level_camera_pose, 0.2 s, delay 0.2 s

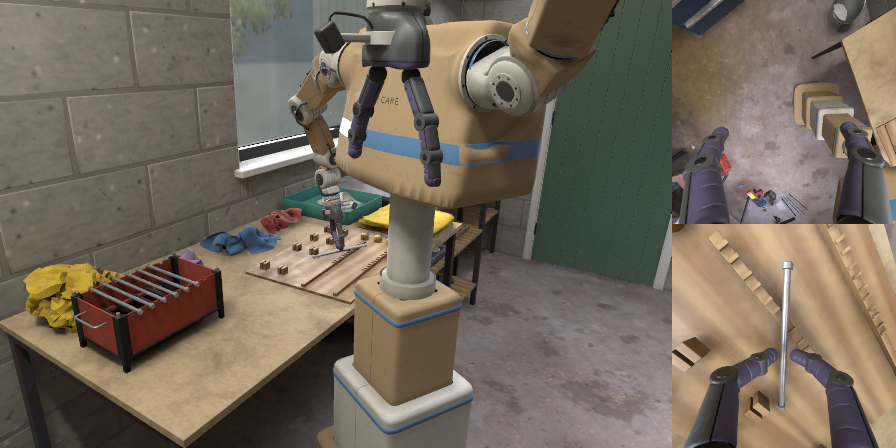R 18 628 1535, 17 97 -15, 30 -20 -93, 13, tips 0 -15 146, 0 15 147. L 61 112 530, 0 100 0, -48 0 88, 126, tips 0 75 146, 0 -74 147. Base. Camera 672, 0 34 94, 100 -1 0
R505657634517597485530480407013t500500500i500500500 L515528383500600500452500588126t500500500i500500500 B500500500

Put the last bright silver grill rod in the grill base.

R505660633518597484530479407013 L515528382
